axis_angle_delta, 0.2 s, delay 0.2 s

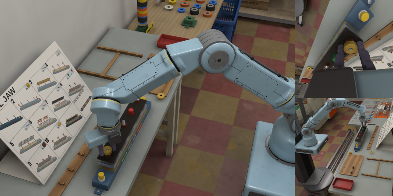R 608 289 110, 0 0 -100, 66 75 0, 29. Base. Camera 238 989 1003, 25 -71 -66, -94 -33 0

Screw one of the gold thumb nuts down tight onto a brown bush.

position: -0.4 1.2 0.0; rotation: -0.01 0.00 -1.00 51.0; gripper: 1.7
base: 0.0 0.0 0.0
